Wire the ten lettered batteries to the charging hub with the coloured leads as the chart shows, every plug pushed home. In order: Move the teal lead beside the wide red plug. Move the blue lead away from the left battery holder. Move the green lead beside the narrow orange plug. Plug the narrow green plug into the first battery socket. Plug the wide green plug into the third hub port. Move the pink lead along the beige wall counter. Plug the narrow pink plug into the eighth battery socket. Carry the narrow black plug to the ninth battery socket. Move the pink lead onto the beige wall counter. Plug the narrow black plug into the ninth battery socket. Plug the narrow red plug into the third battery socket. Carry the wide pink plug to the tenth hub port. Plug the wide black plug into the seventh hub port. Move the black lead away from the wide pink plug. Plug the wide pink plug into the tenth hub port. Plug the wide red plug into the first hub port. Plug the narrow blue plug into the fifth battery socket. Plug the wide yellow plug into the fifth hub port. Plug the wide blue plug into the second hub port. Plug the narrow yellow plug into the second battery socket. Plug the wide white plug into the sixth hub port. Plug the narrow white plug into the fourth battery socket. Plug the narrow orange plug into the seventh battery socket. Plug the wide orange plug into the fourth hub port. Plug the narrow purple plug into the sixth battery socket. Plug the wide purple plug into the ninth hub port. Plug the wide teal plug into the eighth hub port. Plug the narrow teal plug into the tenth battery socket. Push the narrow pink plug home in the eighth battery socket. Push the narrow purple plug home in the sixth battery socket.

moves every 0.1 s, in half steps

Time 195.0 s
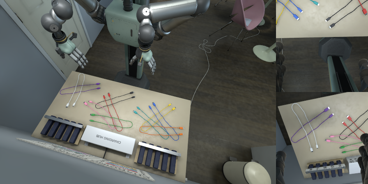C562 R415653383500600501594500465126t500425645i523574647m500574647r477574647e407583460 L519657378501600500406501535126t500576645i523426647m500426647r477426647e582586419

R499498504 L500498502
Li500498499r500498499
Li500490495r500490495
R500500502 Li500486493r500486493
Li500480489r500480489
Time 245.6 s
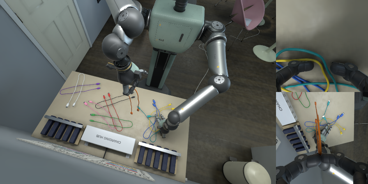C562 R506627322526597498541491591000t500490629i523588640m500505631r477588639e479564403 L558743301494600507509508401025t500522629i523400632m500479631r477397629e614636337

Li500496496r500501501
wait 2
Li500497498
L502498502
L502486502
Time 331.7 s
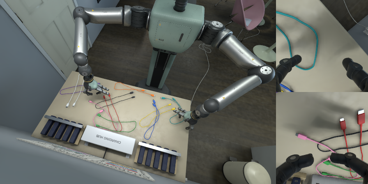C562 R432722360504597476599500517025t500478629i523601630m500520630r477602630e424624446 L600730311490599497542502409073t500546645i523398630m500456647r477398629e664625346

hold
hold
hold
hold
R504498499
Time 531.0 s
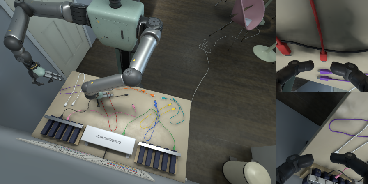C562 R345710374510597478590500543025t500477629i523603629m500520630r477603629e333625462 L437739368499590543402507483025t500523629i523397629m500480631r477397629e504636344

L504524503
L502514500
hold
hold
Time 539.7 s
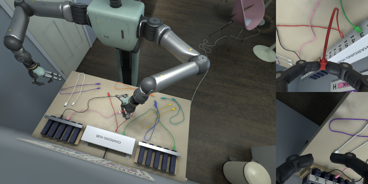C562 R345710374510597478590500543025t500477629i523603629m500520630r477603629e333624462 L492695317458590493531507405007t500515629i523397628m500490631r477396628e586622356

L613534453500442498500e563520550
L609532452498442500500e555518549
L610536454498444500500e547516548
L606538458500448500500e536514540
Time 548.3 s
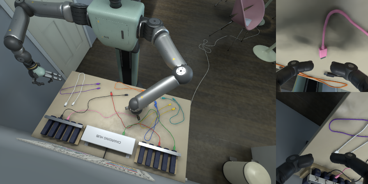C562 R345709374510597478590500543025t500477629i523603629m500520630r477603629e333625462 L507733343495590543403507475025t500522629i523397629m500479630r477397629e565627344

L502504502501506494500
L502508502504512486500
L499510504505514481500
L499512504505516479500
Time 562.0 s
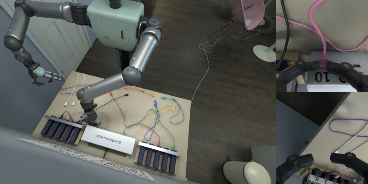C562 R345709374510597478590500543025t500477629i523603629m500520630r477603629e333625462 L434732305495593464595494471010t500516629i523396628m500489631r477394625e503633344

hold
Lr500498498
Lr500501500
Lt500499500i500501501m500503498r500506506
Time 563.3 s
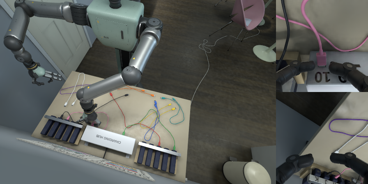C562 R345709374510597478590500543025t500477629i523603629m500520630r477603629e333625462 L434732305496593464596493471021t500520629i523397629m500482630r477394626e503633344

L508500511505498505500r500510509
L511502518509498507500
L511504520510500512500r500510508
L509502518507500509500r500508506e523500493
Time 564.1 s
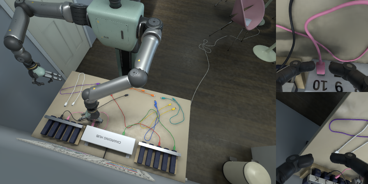C562 R345710374510597478590500543025t500477629i523603629m500520630r477603629e333625462 L436733310489595471596503472020t500520629i523397629m500482630r477399630e510633341

hold
hold
hold
hold
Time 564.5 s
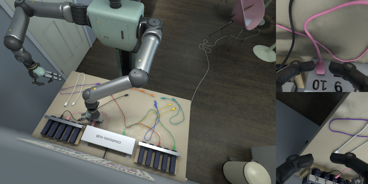C562 R345709374510597478590500543025t500477629i523603629m500520630r477603629e333625462 L436733310488595471596504472020t500520629i523397629m500482630r477398629e511633341

L495504503t500499500m500501500
L493508507500500498500t500495500m500504500
Lm500505500
Lt500495500m500505500
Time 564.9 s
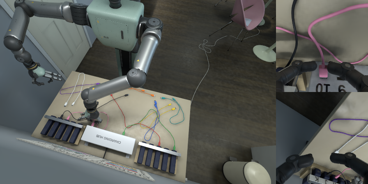C562 R345710374510597478590500543025t500477629i523603629m500520630r477603629e333625462 L435734310489595471596503472014t500517629i523397629m500485630r477398629e509634342

Lt500496500m500505500
hold
Lt500500499m500503499
Lt500496496i500503503m500509494r500503502
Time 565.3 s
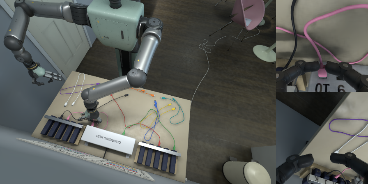C562 R345709374510597478590500543025t500477629i523603629m500520630r477603629e333625462 L435734310489595471596503472007t500514629i523397629m500490630r477398629e509634342

L504498501t500491493i500506505m500515490r500505504
L506498499t500489494i500507506m500515491r500506505
L507496495t500492496i500506505m500509496r500506505
L505496491t500502503i500496496m500493506r500496497
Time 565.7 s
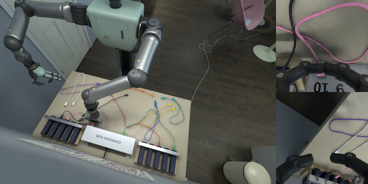C562 R345709374510597478590500543025t500477629i523603629m500520630r477603629e333625462 L436734309489595471596503472000t500510626i523404635m500496626r477404634e510634342

L504496488m500493505r500495496
L502498490m500493504r500494495
L500498490
L499500492m500497501
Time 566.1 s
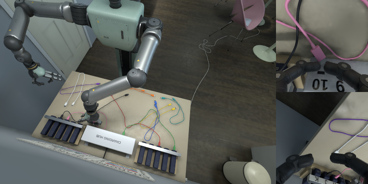C562 R345709374510597478590500543025t500477629i523603629m500520630r477603629e333625462 L435734307489595472596503472004t500512629i523398629m500490630r477398629e509634342

L501500494m500499500r500501501
L501498496
L501498496
L500498498r500501501
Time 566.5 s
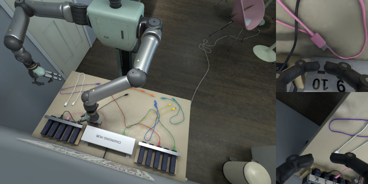C562 R345709374510597478590500543025t500477629i523603629m500520630r477603629e333625462 L435734306488595472596503471005t500512629i523398629m500489630r477398629e509634342

L503498505
L505498509
L505498509
Lr500499499
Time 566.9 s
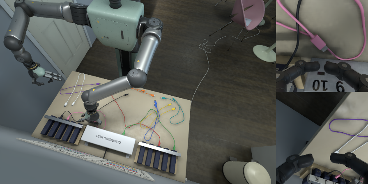C562 R345710374510597478590500543025t500477629i523603629m500520630r477603629e333625462 L435734308489595471596503472005t500512629i523398629m500489630r477399630e510634342

hold
hold
hold
hold
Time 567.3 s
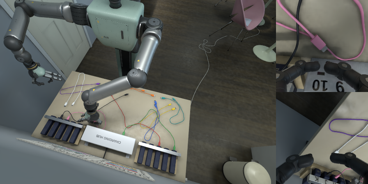C562 R345709374510597478590500543025t500477629i523603629m500520630r477603629e333625462 L436734308489595471596503472005t500512629i523398629m500489630r477398629e509634342

hold
hold
L504498511
L507498519
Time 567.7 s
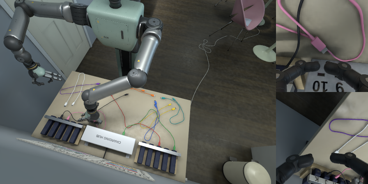C562 R345709374510597478590500543025t500477629i523603629m500520630r477603629e333625462 L436734309489595471596503472005t500512629i523398629m500489630r477398629e510634342

L505500517
L503502507
L500502498
L499500492
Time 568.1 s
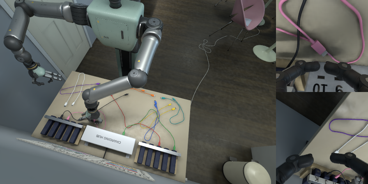C562 R345709374510597478590500543025t500477629i523603629m500520630r477603629e333625462 L436735310489595471596503472005t500512629i523398629m500489630r477398629e510635341

L500498488
L500498488
L500498488
L499498492
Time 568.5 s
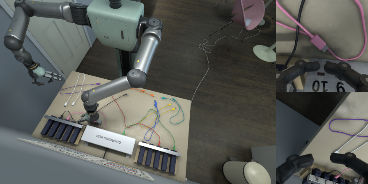C562 R345709374510597478590500543025t500477629i523603629m500520630r477603629e333625462 L435735307489595472596503472005t500512629i523398629m500489630r477397629e509635342

L501498496r500501501
L501498496
hold
L502498498
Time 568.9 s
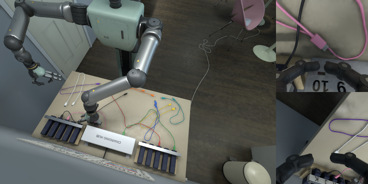C562 R345709374510597478590500543025t500477629i523603629m500520630r477603629e333625462 L435735307488595472596503471005t500512629i523398629m500489630r477398629e509635342

L504498503r500501501e496494501
L505498509
L505496509
hold
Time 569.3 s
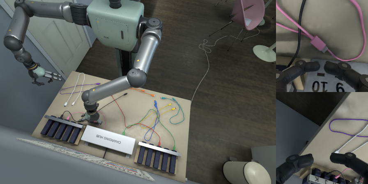C562 R345710374510597478590500543025t500477629i523603629m500520630r477603629e333625462 L436735308489595471596503472005t500512629i523398629m500489630r477398630e509634342

L502498502r500499500
hold
hold
hold
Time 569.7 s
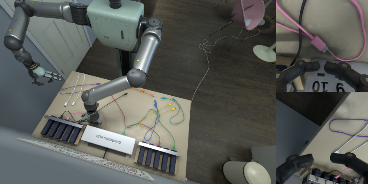C562 R345709374510597478590500543025t500477629i523603629m500520630r477603629e333625462 L435735308489595471596503472005t500512629i523398629m500489630r477399630e509634342

Lr500499499
L505496509t500504500m500496500r500498498
L507496519t500507500m500493500
L512494528t500509500m500491500
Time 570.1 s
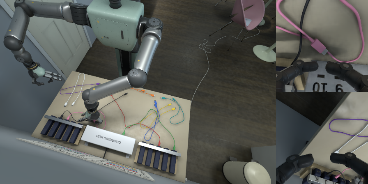C562 R345709374510597478590500543025t500477629i523603629m500520630r477603629e333625462 L436734310489595471596503472013t500516629i523398629m500485630r477399631e510634341

L517490537
L524480540
L530468539
L538452532
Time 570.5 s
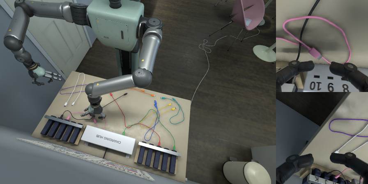C562 R345709374510597478590500543025t500477629i523603629m500520630r477603629e333625462 L441729318489595471596503472023t500521629i523398629m500480630r477399631e516631340

Re501498494 L545434523e546456493
L540442514e539460496
L521472507e514484498
L506494503e498498500
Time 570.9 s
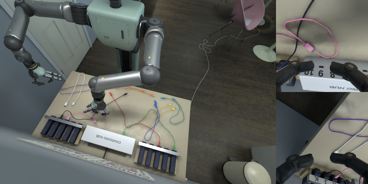C562 R346709374510597478590500543025t500477629i523603629m500520630r477603629e333625462 L448720321489595471596503472024t500522629i523398629m500480630r477399631e524624339

Le494498501
hold
hold
hold
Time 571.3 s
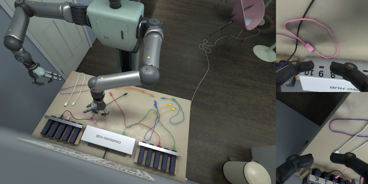C562 R345709374510597478590500543025t500477629i523603629m500520630r477603629e333625462 L448720320489595471596503472024t500522629i523398629m500480630r477399631e523624339

hold
L521484505
L547472513
L582474521500504500500
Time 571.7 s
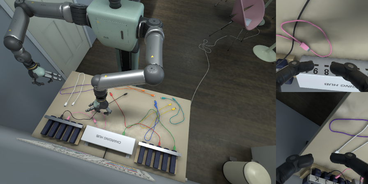C562 R345710374511597478590500543025t500477629i523603629m500520630r477603629e333625462 L454717322489595471596503471024t500522629i523398629m500480630r477399631e528622338

L609486529500508500500
L619492531500512500500e618492512
L623494531502514498500e624490523
L621494531502516498500e626492536
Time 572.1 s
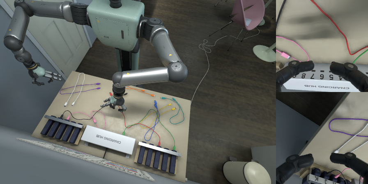C562 R346709374510597478590500543025t500477629i523603629m500520630r477603629e333624462 L480715329486595473593503462024t500522629i523398629m500480630r477399631e554619341

L620494533500518498500
L621492531500518498500
L621494531503518496500
L623494531503520496500
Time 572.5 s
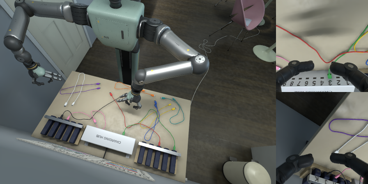C562 R345709374510597478590500543025t500477629i523603629m500520630r477603629e333625462 L506714335484596476586502449024t500522629i523398629m500480630r477399631e584620354

L623494531501522496500
L623494531501522496500
L625494531501520496500
L623494531501520496500
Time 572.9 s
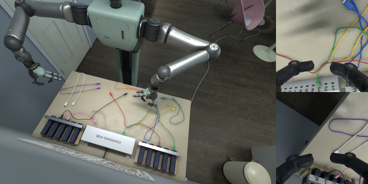C562 R346709374510597478590500543025t500477629i523603629m500520630r477603629e333625462 L533713342482596480577501436024t500522629i523398629m500480630r477399631e609626381

L623494531501520496500
L623494531503520496500
L620496533503518496500e527536628
L620496533501518496500e516522618
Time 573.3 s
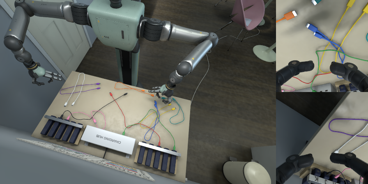C562 R346709374510597478590500543025t500477629i523603629m500520630r477603629e333625462 L559712348480597483567501425024t500522629i523398629m500480630r477399631e619633412

L620494533500516498500e507492598
L620494533501514496500e503458583
L618494532501512496500e498442568
L611494531501508496500e495458556
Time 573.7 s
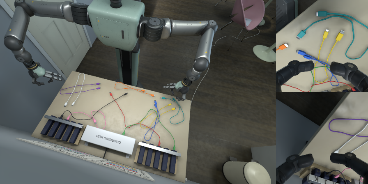C562 R346709374510597478590500543025t500477629i523603629m500520630r477603629e333625462 L585710355480597486559501419024t500522629i523398629m500480630r477399631e620627432

L599494525498504498500e493474545
L574496520e495480532
L554496514e496476516
L527498510e497484506
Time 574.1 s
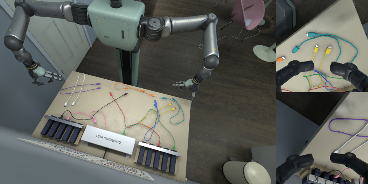C562 R346709374510597478590500543025t500477629i523603629m500520630r477603629e333625462 L600710359480597486558500419024t500522629i523398629m500480630r477399631e619621439

hold
L500498502
hold
R504496503
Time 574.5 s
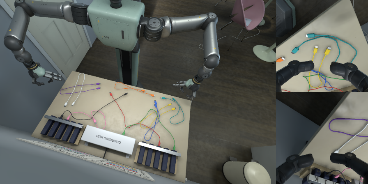C562 R346709374510597478590500543025t500477629i523603629m500520630r477603629e333625462 L600710359480597486558500419024t500522629i523398629m500480630r477399631e619620440

R516480502 L500500502
R536466502500498500500
R573480501498486498500
R607502502498472498500
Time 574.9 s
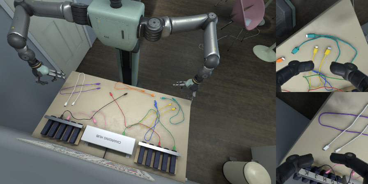C562 R358705374513597478587500549025t500477629i523603629m500520630r477603629e333624461 L600710359480597486558500419024t500522629i523398629m500480630r477399631e619620440

R621516503498462498500
R625520501497456495500e504486448
R625522501497450493500
R623522501497446493500
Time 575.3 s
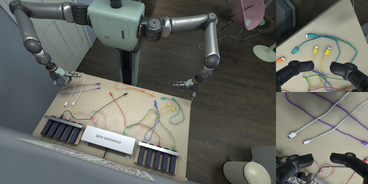C562 R385710374522596483565499576025t500477629i523603629m500520630r477603629e333621450 L600710359480597486558500419024t500522629i523398629m500480630r477399631e619621440

R621522503499444494500
R621520503499442492500
R623522501499438492500e531490391
R621522501499438492500
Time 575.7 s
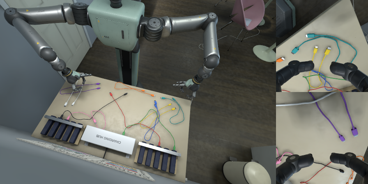C562 R413715373532594495525497597025t500477629i523603629m500520630r477603629e338620428 L600710359480597486558500419024t500522629i523398629m500480630r477399631e619620440

R622522499501438492500
R622522499501440492500
R621520501501442492500e585508384
R623520501503444494500e599506384
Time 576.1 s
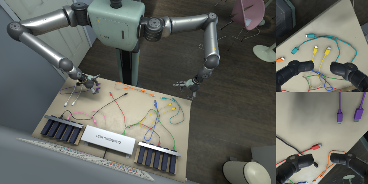C562 R440720373536592512479495598025t500477629i523603629m500520630r477603629e352621402 L600710359480597486558500419024t500522629i523398629m500480630r477399631e619620440

R621520501503448494500e614510394
R625522501503450494500e618520405
R621522501503458496500e624522420
R621522501503464496500e628518431
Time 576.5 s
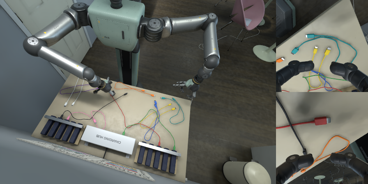C562 R468725373532591527446493584025t500477629i523603629m500520630r477603629e378625380 L600710359480597486558500419024t500522629i523398629m500480630r477399631e619621440

R611520499500474498500e619518448
R599524503500486498500
R564526502
R534528503498500500500
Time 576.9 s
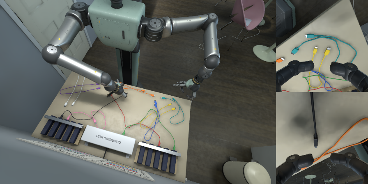C562 R486731373530590531438493578025t500477629i523603629m500520630r477603629e399630372 L600710359480597486558500419024t500522629i523398629m500480630r477399631e619620440

R514518502498500500500
hold
hold
hold
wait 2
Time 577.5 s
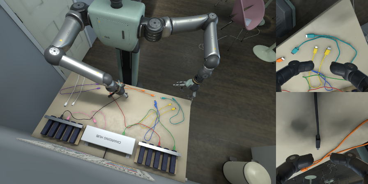C562 R487732373530590531438494578025t500477629i523603629m500520630r477603629e402632371 L600710359480597486558500419024t500522629i523398629m500480630r477399631e619620440

R496500501
hold
R495498503
R497498504
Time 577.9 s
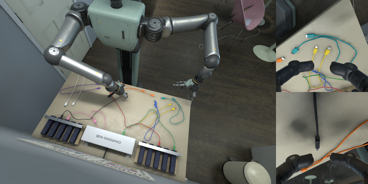C562 R487732373530590531438494578025t500477629i523603629m500520630r477603629e401632371 L600710359480597486558500419024t500522629i523398629m500480630r477399631e619620440

hold
R500502502
R503512505500502500500
R505522509500504500500
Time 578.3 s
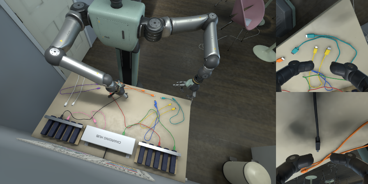C562 R488735373530590530439494579025t500477629i523603629m500520630r477603629e402632371 L600710359480597486558500419024t500522629i523398629m500480630r477399631e619620440

R507532509500504500500
R505534507
R501526504
R499518504
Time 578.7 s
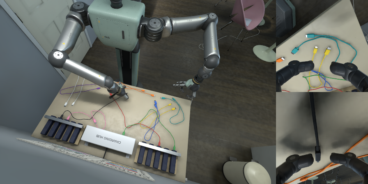C562 R489741374530590530440493580025t500477629i523603629m500520630r477603629e403637371 L600710359480597486558500419024t500522629i523398629m500480630r477399631e619620440

R497508506
R495500509
R492498513
R492498513
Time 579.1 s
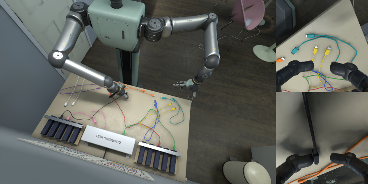C562 R488742376530590530440494580025t500477629i523603629m500520630r477603629e402638372 L600710359480597486558500419024t500522629i523398629m500480630r477399631e619620440

R492498511500502500500
R492500511
hold
hold
